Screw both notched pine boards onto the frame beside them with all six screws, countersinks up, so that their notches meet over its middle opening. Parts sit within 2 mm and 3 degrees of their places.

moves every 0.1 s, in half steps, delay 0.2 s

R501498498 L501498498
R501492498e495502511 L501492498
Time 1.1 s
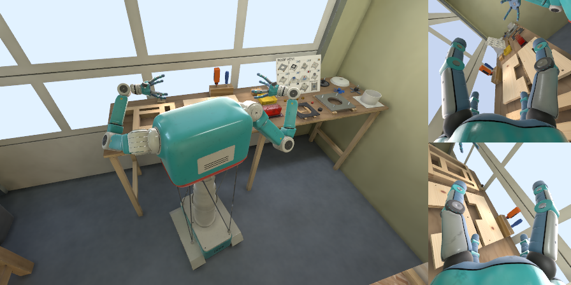C545 R569653526411507544545506589126t500427623i572500623m500572623r428500623e609710465 L432653518594507533532504405126t500573623i573500623m500427623r427500623e372694444

R501478498e485496527 L501478498e502482501
R500464500e482484536 L500462500e503464499
R500452500e484472537 L500450500e502454501
R501446498e491464537 L501446498e501452503
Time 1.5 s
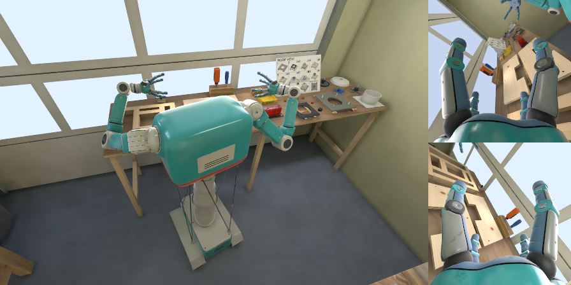C545 R569650526411507544545506589126t500427623i572500623m500572623r428500623e608709468 L432650518594507533532504405126t500573623i573500623m500427623r427500623e372692444

R501448498e491464531 L501448498e501454503
R503456499e488466524 L500456500e503458499
R500462500e483470520 L500464500e503462497
R500474500e478480516 L501476498e504472495
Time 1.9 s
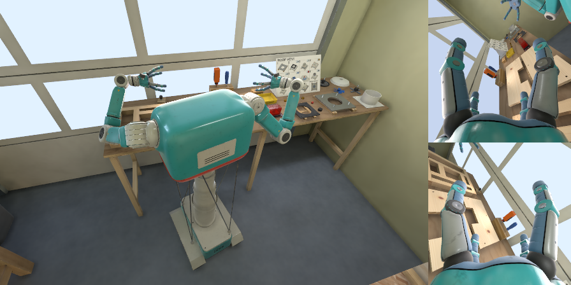C545 R569639526411507544545506589126t500427623i572500623m500572623r428500623e605702476 L432639518594507533532504405126t500573623i573500623m500427623r427500623e372681444

Re483494514
hold
L502498501
R501496498
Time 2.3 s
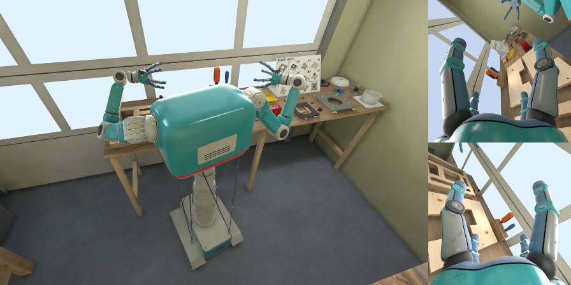C545 R569635526411507544545506589126t500427623i572500623m500572623r428500623e602697479 L432635518594507533532504405126t500573623i573500623m500427623r427500623e373675444

hold
B498500503
B488500514
B473499532
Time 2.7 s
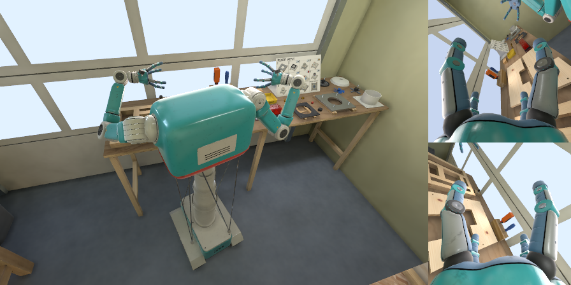C545 R569635526411507544545506589126t500427623i572500623m500572623r428500623e602697480 L432635519594507533532504405126t500573623i573500623m500427623r427500623e373676444

R505496489 L504492487 B460499548
R505496491 B451500558
L501496496 B449501565
R494498505 B450501571
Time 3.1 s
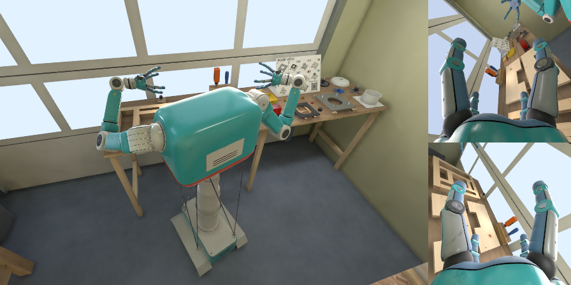C545 R569635521407507536536506593126t500427623i572500623m500572623r428500623e604697479 L432635501591507541540504409126t500573623i573500623m500427623r427500623e379676426

R497498501 B458501566
B471502553
B486503537
hold
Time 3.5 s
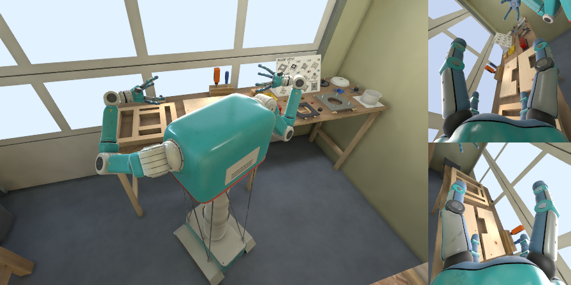C545 R566635514403507523523505597126t500427623i572500623m500572623r428500623e608697477 L434635475585507553553505415126t500573623i573500623m500427623r427500623e392676393

R501498503 L498500506
hold
hold
hold
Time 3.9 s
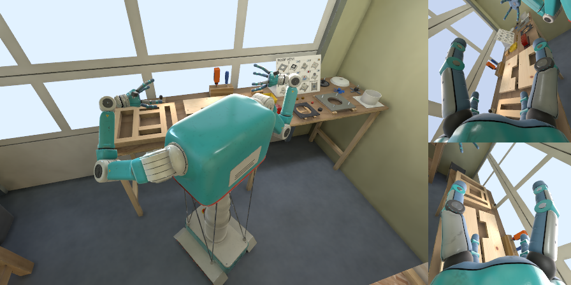C545 R561635516402507518518506598126t500427623i572500623m500572623r428500623e605697480 L430635471582507557557504418126t500573623i573500623m500427623r427500623e395676383

L499498502
hold
hold
B500500500
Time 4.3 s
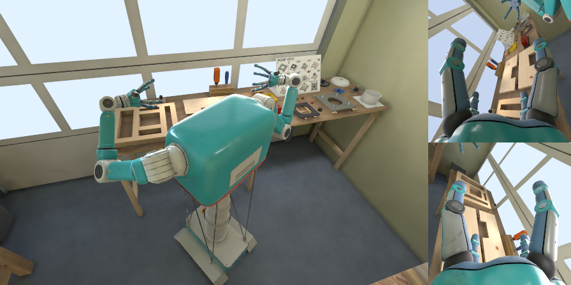C545 R561635516402507518518506598126t500427623i572500623m500572623r428500623e605697480 L431635471582507557557504418126t500573623i573500623m500427623r427500623e395676382

Ri504500498r496500498
Ri511500494r489500494
Ri517500491r483500491
hold
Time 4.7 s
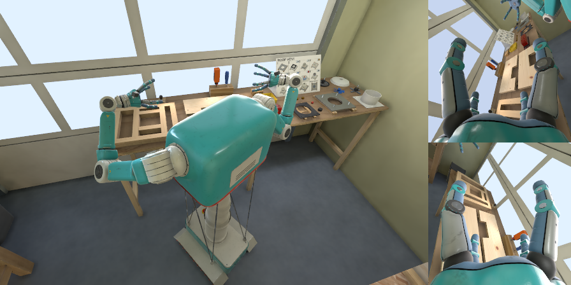C545 R561635515402507518518506598126t500427623i574500623m500572623r426500623e605697480 L431635470582507557557504418126t500573623i573500623m500427623r427500623e395676382

Ri511500493r489500493
Ri508500494r492500494
hold
Ri505500495r495500495
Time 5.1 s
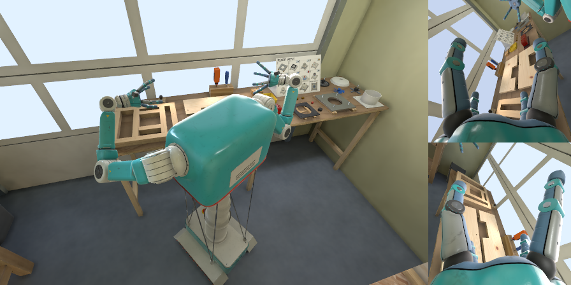C545 R561635516402507518518506598126t500427623i590500614m500572623r410500614e605697480 L431635470582507557557504418126t500573623i573500623m500427623r427500623e395676382

hold
R500498500i502500498r498500498
R495498503500498500500
R488498505499498497500
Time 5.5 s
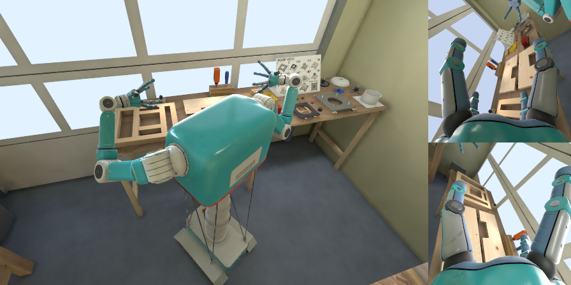C545 R561635516402507518518506598126t500427623i595500609m500572623r405500609e605697480 L431635470582507557557504418126t500573623i573500623m500427623r427500623e395676382

R481496509499496497500
R472496510499494496500
R464498514499492496500
R457498516500492494500
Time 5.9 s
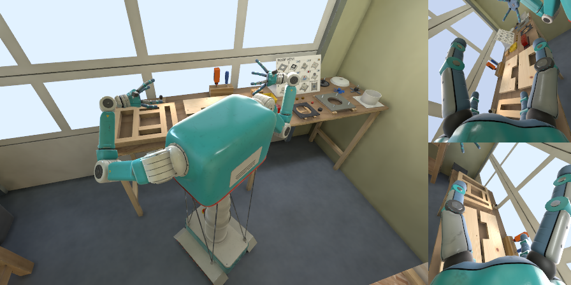C545 R558635517402509515516506599126t500427623i596500608m500572623r404500608e605697482 L431635470582507557557504418126t500573623i573500623m500427623r427500623e395676382

R451498516499492491500e488488538
R445498514499490489500
R437500514500490487500
R431502514500490485500
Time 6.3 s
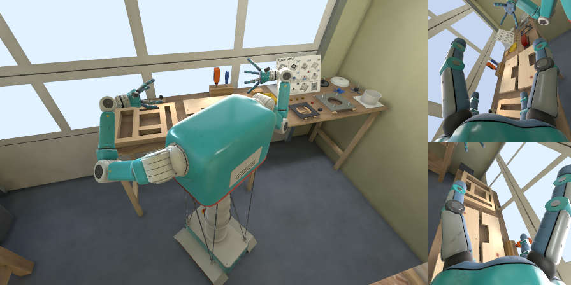C545 R548635521401515509510506599126t500427623i596500608m500572623r404500608e603694488 L431635470582507557557504418126t500573623i573500623m500427623r427500623e395676382

R426504510503490484500
R422506507503490484500e478474550
R422508503503490482500e476472551
R420512500507492479500
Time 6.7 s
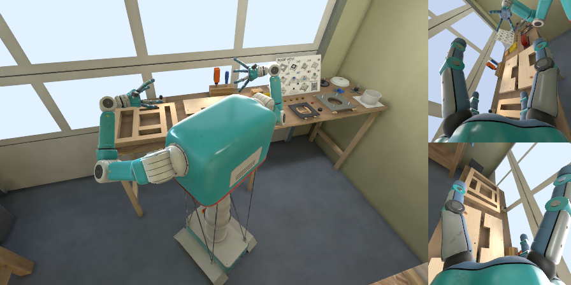C545 R532636523403526501502504600126t500427623i596500608m500572623r404500608e601689498 L431635470582507557557504418126t500573623i573500623m500427623r427500623e395676382

R421518499509492478500
R422522495510494476500
R426528494512496476500
R431532493514496475500
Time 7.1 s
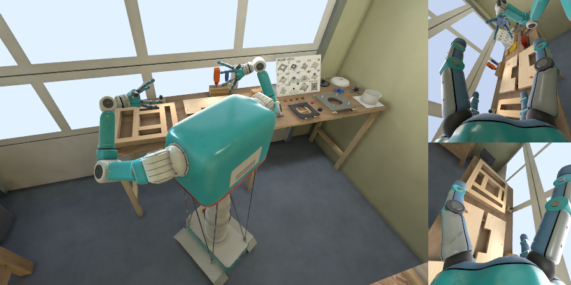C545 R514640523409541496496499600126t500427623i596500608m500572623r404500608e597682509 L431635470582507557557504418126t500573623i573500623m500427623r427500623e395676382

R438538491515496473500e488452538
R445542494517498474500e489446534
R453546496518500474500e486448531
R460548500518500474500e491448529
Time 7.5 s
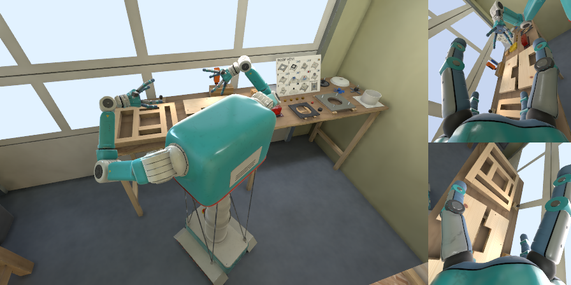C545 R499649522419559499492490599126t500427623i596500608m500572623r404500608e593671519 L431635470582507557557504418126t500573623i573500623m500427623r427500623e395676382

R472550504520500477500e495448522
R481552509520502477500e494450519
R490552512520504477500e499448516
R498552518522504477500e500448513
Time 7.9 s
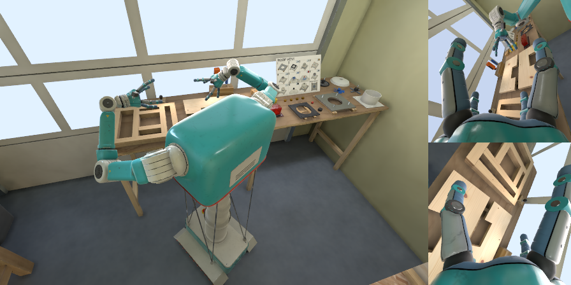C545 R491660523432572510489477597126t500427623i596500608m500572623r404500608e591659525 L431635470582507557557504418126t500573623i573500623m500427623r427500623e395675382

R506548521521504479500e501452509
R512546523519504481500e500454506
R520542525519504481500e505454504
R525538527518504483500e508456500
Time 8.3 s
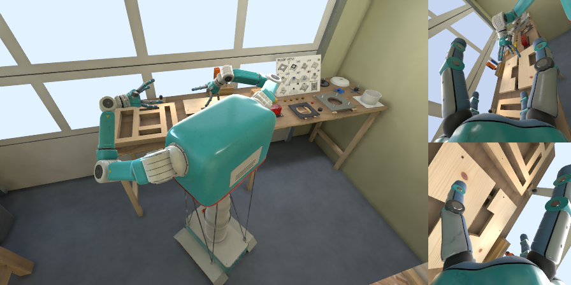C545 R491672528445580524488464592126t500427623i596500608m500572623r404500608e590648528 L431635470582507557557504418126t500573623i573500623m500427623r427500623e395676382

R527534527517504484500e511462499
R530530526515504486500e505466497
R532526527515504486500e509466499
R532522525512504487500e508470496
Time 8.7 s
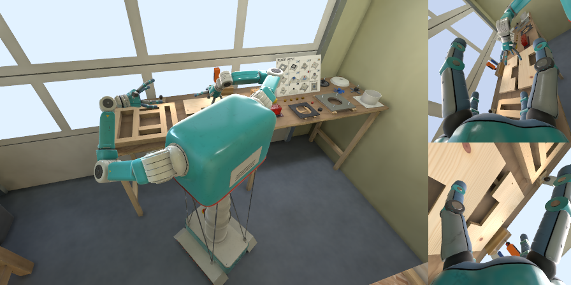C545 R497681535457582537485454587126t500427623i596500608m500572623r404500608e592639528 L431635470582507557557504418126t500573623i573500623m500427623r427500623e395676382

R533518523511504491500e511472493
R530516520509504492500e508476494
R526514517507504492500e508482496
R522508515508504494500e508484496
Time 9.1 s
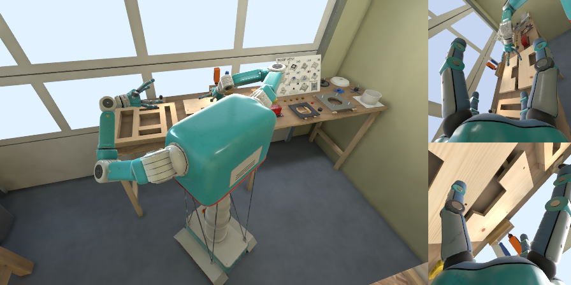C545 R504686540465582545483447583126t500427623i596500608m500572623r404500608e594632527 L431635470582507557557504418126t500573623i573500623m500427623r427500623e395675382

R520506510506502495500
R517504507504502495500
R511502504
R506500502
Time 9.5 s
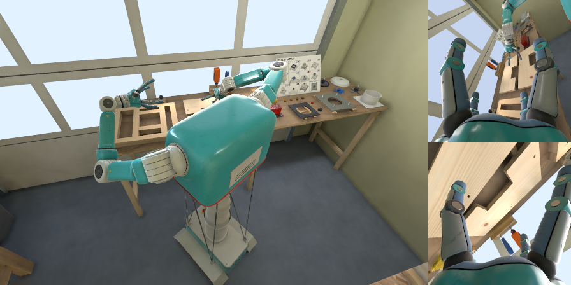C545 R509688544470581550483444581126t500427623i596500608m500572623r404500608e595629526 L431635470582507557557504418126t500573623i573500623m500427623r427500623e395676382

hold
hold
hold
hold
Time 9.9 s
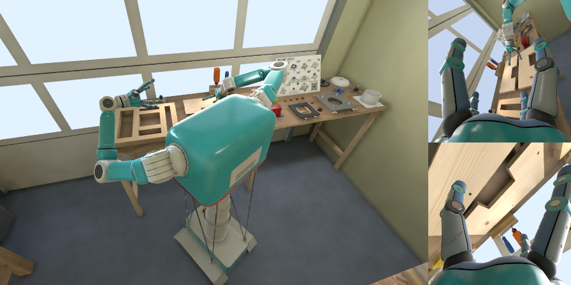C545 R510689544471581550483444581126t500427623i596500608m500572623r404500608e596628526 L431635470582507557557504418126t500573623i573500623m500427623r427500623e395676382

hold
R501494498
hold
hold
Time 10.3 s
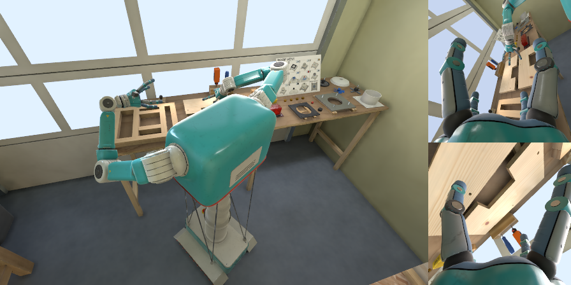C545 R510689544471581550483444581126t500427623i596500608m500572623r404500608e596628526 L431635470582507557557504418126t500573623i573500623m500427623r427500623e395676382

hold
R503504497495500496500t500504500m500497500 L496498499502496494500
R504512495490500493500t500511503i498500502m500484504r502500502 L490500499504492489500
R504520493481500488500t500503500i500500501m500497500r500500501 L486502498506488481500
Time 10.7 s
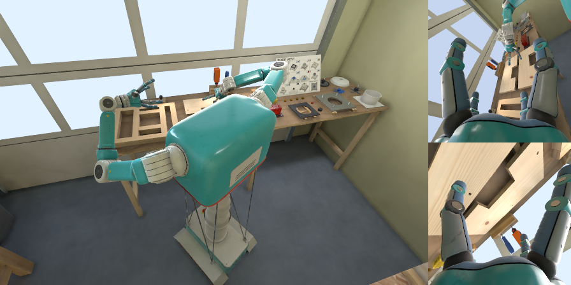C545 R510689544471582550482444581126t500427623i596500608m500572623r404500608e596628526 L431635470582506557557504418126t500573623i573500623m500427623r427500623e395676382

R505526491473500485500t500509502i499500501m500486503r501500501 L482504498508484473500
R505530489471500485500t500522502i497500503m500468501r503500503 L478504497511480472500
R507532490470500482500t500502500i500500499m500496500r500500499 L474504496511478472500
R507532490470500482500t500492497i502500498m500511496r498500498 L471504493509478471500
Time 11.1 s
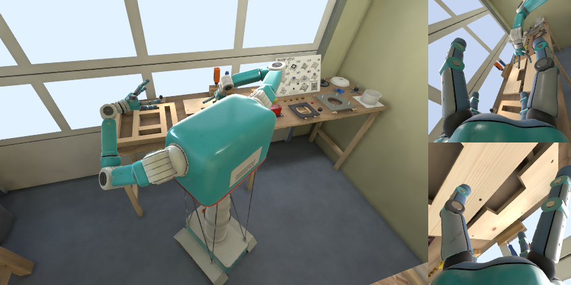C545 R511694542479591536478460589112t500436625i595500610m500561626r405500610e594630527 L427636470575490566566498425126t500573623i573500623m500427623r427500623e399682379

R505534489470500482500m500522496 L468508490509478471500
R505532491472500483500 L464508487509478471500
R505532491473500485500e474518511 L462510486509478471500
R504532493478500489500e479518508 L462510482508476473500
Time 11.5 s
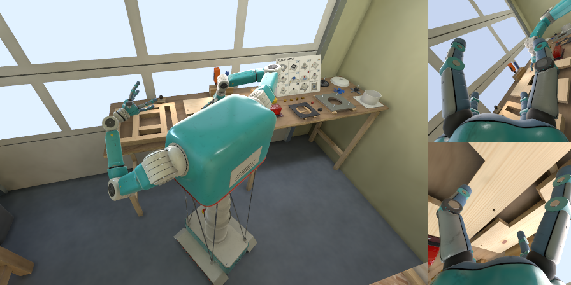C545 R512702539492599514474484595116t500434623i596500609m500564624r404500609e589634530 L419637469559471575576487436126t500573623i573500623m500427623r427500623e406693373

R504530495486500491500e486516506 L458514479506476473500
R503524497 L456516474506474473500
R501516498 L454518471506474475500
R501508498 L453518469506474475500
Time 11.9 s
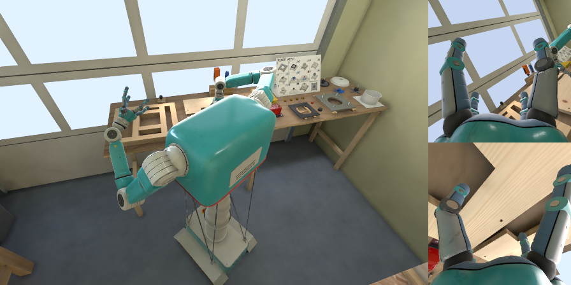C545 R513710538500600500473500596121t500432623i596500608m500567623r404500608e584638531 L409640466537456582582473449126t500573623i573500623m500427623r427500623e415701367

L454522467506474475500
L453524462506472475500
L452528458503472476500
L453528456503472476500
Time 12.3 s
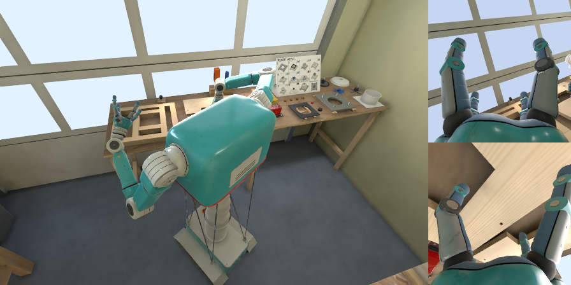C545 R513711538500600500473500596122t500432623i596500608m500567623r404500608e583639532 L398645459511448585584459464126t500573623i573500623m500427623r427500623e425708361

L457526457505474478500
L466520467503480482500
L476514476502486488500
L487506488502492494500
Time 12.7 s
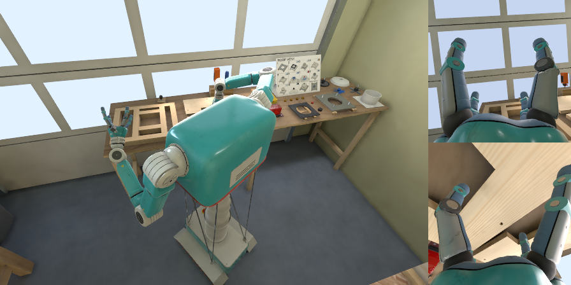C545 R513711538500600500473500596122t500432623i596500608m500567623r404500608e583639532 L387651450485446583581445480126t500573623i573500623m500427623r427500623e436712355

hold
hold
L503496499
R503500499
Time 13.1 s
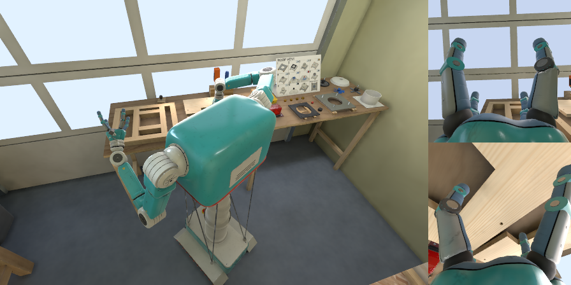C545 R513711538500600500473500596122t500432623i596500608m500567623r404500608e583639532 L385653448478447582580442483126t500573623i573500623m500427623r427500623e439713354

R503508499
R503518499
R500526500
R500528500
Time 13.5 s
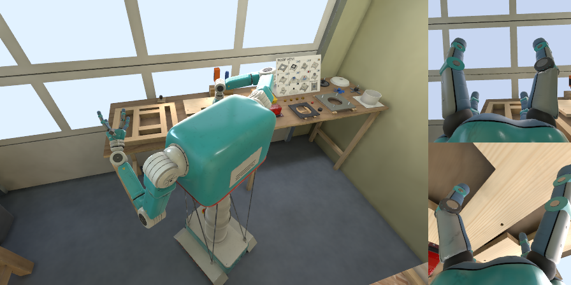C545 R513713538500600500473500596122t500432623i596500608m500567623r404500608e584640532 L385653448479447582580442483126t500573623i573500623m500427623r427500623e439713354

R501526498
R501522498
R501516498
R500508500
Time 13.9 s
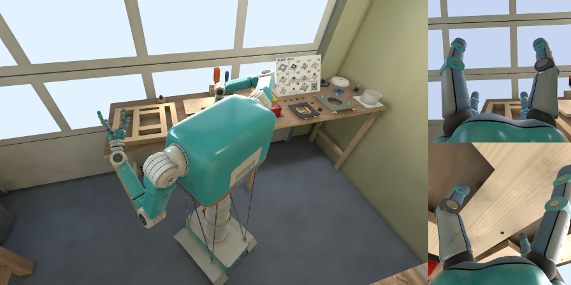C545 R513719538500600500473500596122t500432623i596500608m500567623r404500608e583643532 L385653448479447582580442483126t500573623i573500623m500427623r427500623e439713354

hold
Rr501500501
R503500499
Rr502500502
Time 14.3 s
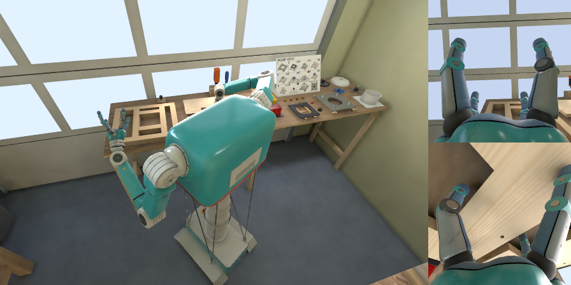C545 R513721538500600500473500596122t500432623i597500608m500567623r403500607e582644532 L385653447479447582580442483126t500573623i573500623m500427623r427500623e439713354

Rt500505501m500496500
Rt500513501m500489500r501500501
Rt500512500m500489500
Rt500509500m500489500r501500501
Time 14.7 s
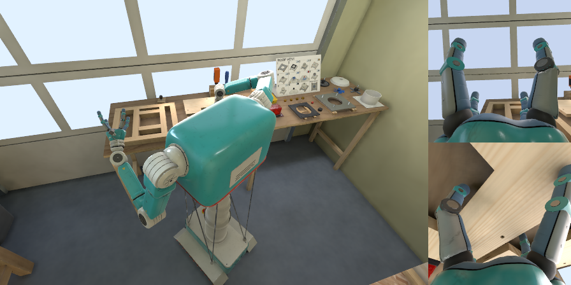C545 R513721538500600501473499596117t500434623i597500608m500566624r403500607e582644532 L385653447479447582580442483126t500573623i573500623m500427623r427500623e439713354

Rt500497500m500494500
R500500500t500503502i498500502m500490501r503500502
Rt500518501i495500504m500471498r505500504
Rt500533498m500454490
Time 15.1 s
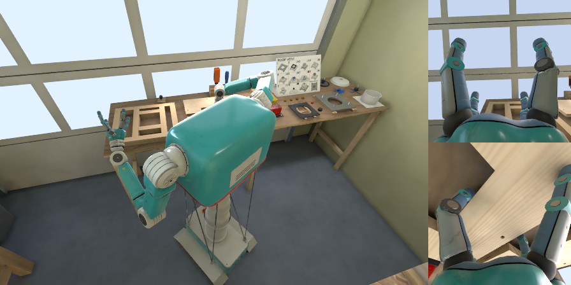C545 R513721538500600501473499596102t500440623i597500608m500556623r402500607e582644532 L385653448479447582580442483126t500573623i573500623m500427623r427500623e439713354

Rt500534497i495500504m500452488
Rt500537494i495500504m500449484r505500504 L500498500
Rt500538493m500449483
Rt500537493
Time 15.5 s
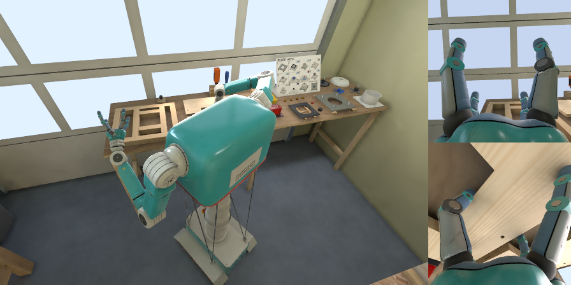C545 R513721538500600501473499596097t500442624i596500608m500553624r403500607e582644532 L385653447479447582580442483126t500573623i573500623m500427623r427500623e439713354

Ri495500504r506500505
R500498500
R500494500498500499500
R500486500
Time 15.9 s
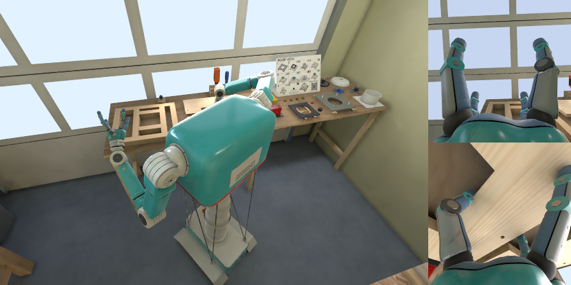C545 R513721538500600501473499596097t500443623i596500608m500553624r403500607e582644532 L385653448479447582580442483126t500573623i573500623m500427623r427500623e439713354

R500468500
R500448500
R501438498
R501432498
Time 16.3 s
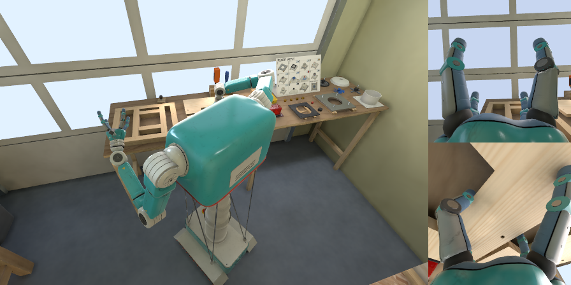C545 R513718538500600500473500596097t500443623i596500609m500553624r403500607e583643532 L385653448479447582580442483126t500573623i573500623m500427623r427500623e439713354

R501436498
R501446498
R501468498
hold
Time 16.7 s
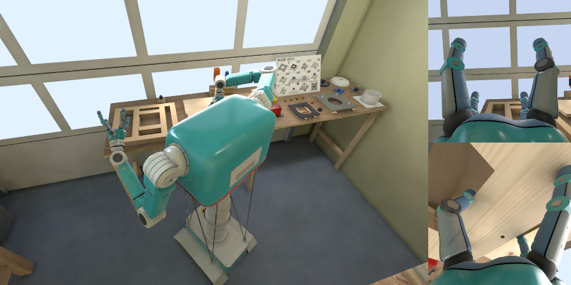C545 R513705538500600500473500596097t500443623i596500609m500553624r403500607e584637531 L385653448479447582580442483126t500573623i573500623m500427623r427500623e439713354

hold
hold
hold
B500500502
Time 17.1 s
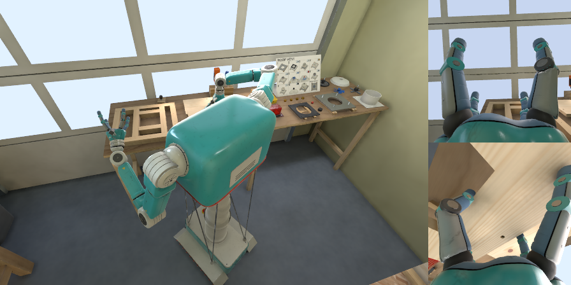C545 R513703538500600500473500596097t500443623i596500609m500553624r403500607e585635531 L385653448479447582580442483126t500573623i573500623m500427623r427500623e439713354

B502500508
B504500517
B505500528
R499492497 L501498496 B506501536
